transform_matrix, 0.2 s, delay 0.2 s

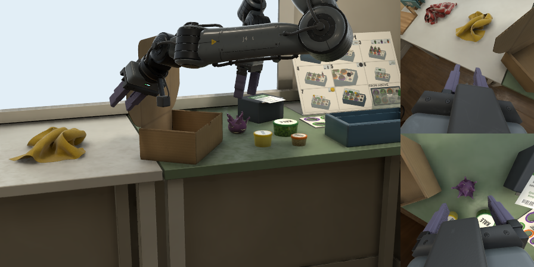R 200 -238 132, 16 6 -98, -16 -98 -9, 94. L 384 269 202, 72 -23 -66, -56 -75 -35, 34. Base. Camera -259 1592 521, 31 -91 -27, -95 -31 -2
right matrix: 0.973 -0.161 0.163 0.200 -0.173 -0.983 0.060 -0.238 0.151 -0.086 -0.985 0.132; gripper: 0.094
left matrix: 0.413 -0.558 0.719 0.384 -0.621 -0.750 -0.225 0.269 0.666 -0.354 -0.657 0.202; gripper: 0.034
base: 0.000 0.000 0.000

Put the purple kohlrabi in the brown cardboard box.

right matrix: 0.976 -0.135 0.171 0.202 -0.148 -0.987 0.065 -0.238 0.160 -0.088 -0.983 0.123
left matrix: 0.386 -0.609 0.693 0.387 -0.634 -0.721 -0.280 0.265 0.670 -0.332 -0.664 0.202
